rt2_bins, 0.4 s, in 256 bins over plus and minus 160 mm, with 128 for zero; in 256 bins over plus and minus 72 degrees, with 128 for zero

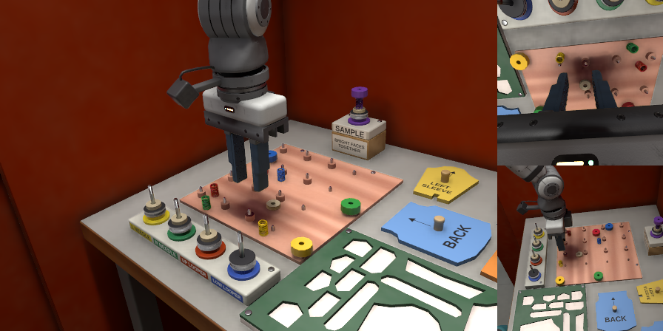R 535 -92 76, 0 1 -100, 53 85 1, 31. Base. Camera 7 -243 368, 86 25 -45, 23 -97 -9

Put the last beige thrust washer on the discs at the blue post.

0 159 114 106 128 128 128 184 128 128 128
